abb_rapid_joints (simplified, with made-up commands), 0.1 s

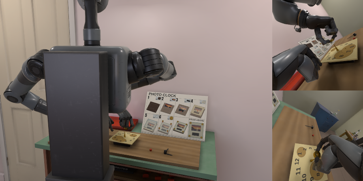R joints 74 32 -93 103 98 -97 -139, 399 -69 922, 1 -1 -100, -71 -71 0, 10, tips 18 27 108, 25 62 110, 6 45 63, -14 42 56. L joints 27 57 -77 105 38 14 10, 462 33 888, 21 -56 -80, -39 70 -59, 0, tips 23 -44 81, 23 -47 124, 6 -44 75, -13 -40 67. Torso joints 774. Base. Camera -789 -277 1406, 97 12 -21, 13 -99 1
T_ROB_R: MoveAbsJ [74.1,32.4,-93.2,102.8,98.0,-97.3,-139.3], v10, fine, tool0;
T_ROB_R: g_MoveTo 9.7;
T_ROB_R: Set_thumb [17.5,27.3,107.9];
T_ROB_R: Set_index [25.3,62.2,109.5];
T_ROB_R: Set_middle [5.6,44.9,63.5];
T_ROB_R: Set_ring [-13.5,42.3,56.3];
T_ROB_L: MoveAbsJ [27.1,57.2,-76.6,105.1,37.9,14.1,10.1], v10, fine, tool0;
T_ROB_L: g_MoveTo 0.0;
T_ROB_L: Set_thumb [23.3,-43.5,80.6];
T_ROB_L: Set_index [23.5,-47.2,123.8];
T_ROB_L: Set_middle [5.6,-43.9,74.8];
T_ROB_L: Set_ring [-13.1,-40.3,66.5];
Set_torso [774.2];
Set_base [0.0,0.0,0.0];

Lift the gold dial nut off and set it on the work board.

T_ROB_R: MoveAbsJ [72.3,37.4,-91.1,101.5,103.3,-93.3,-130.8], v200, fine, tool0;
T_ROB_R: g_MoveTo 0.0;
T_ROB_R: Set_thumb [19.4,32.5,105.7];
T_ROB_R: Set_index [24.3,54.1,106.0];
T_ROB_R: Set_ring [-13.4,42.4,56.2];
T_ROB_L: MoveAbsJ [7.9,50.7,-56.3,111.9,38.2,-1.9,3.6], v1000, fine, tool0;
T_ROB_L: Set_thumb [23.5,-44.0,80.9];
T_ROB_L: Set_index [23.5,-48.4,123.9];
T_ROB_L: Set_middle [5.6,-43.9,74.7];
T_ROB_L: Set_ring [-13.0,-40.3,66.4];
